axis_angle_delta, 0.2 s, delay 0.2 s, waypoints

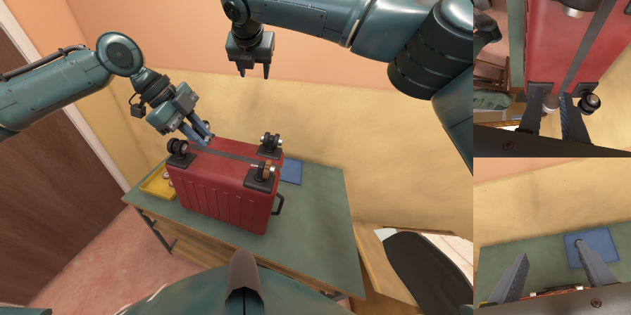R 647 -33 474, 66 -19 -73, -28 -96 0, 62. L 441 95 371, 8 -53 -84, 92 -29 27, 21. Base. Head 2 41. Camera 114 3 591, 76 3 -65, 3 -100 0

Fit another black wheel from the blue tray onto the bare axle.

right position: 4.8 -5.8 -6.1; rotation: 0.00 0.14 0.99 3.5
left position: 0.0 0.0 -0.1; rotation: -0.92 -0.40 -0.03 0.5; gripper: 0.0
base: 0.0 0.0 0.1
head: 0.0 -0.2
